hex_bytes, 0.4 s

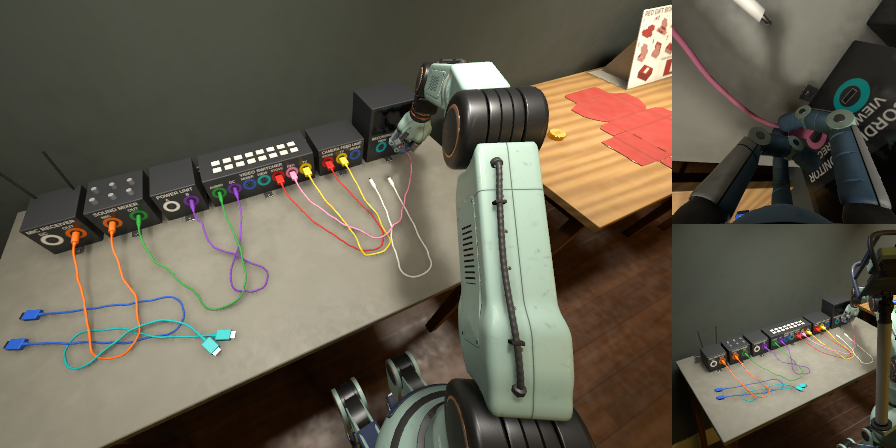R 218 542 710, -6 97 22, -33 -23 92, 14, tips 0 28 101, 8 -3 130, -8 -1 131. Base. Camera 589, 0 79 61, 100 0 0

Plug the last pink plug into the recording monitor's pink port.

7DD85083F800800800ED4800800800800800800800800800800800800
